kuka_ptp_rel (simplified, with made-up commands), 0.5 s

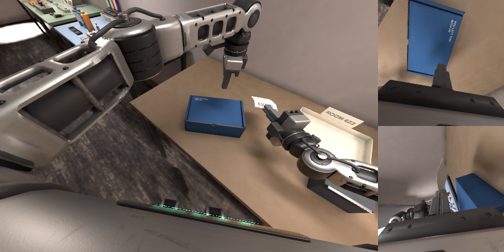R joints 37 73 -78 129 -47 -44 24, 457 -216 956, 95 29 -14, -15 1 -99, 0. L joints 90 -11 -86 38 87 -92 -40, 540 -62 977, 0 0 -100, 100 1 0, 0. Torso joints 423. Base. Head 9 55. Camera 111 11 1285, 57 9 -82, 16 -99 0

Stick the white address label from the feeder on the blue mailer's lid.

R: PTP_REL {A1 1.78, A2 -19.84, A3 -3.10, A4 -1.63, A5 8.22, A6 -6.38, A7 -17.08}
L: PTP_REL {A1 0.05, A2 -0.02, A3 0.02, A4 -0.06, A5 0.03, A6 -0.05, A7 -0.04}
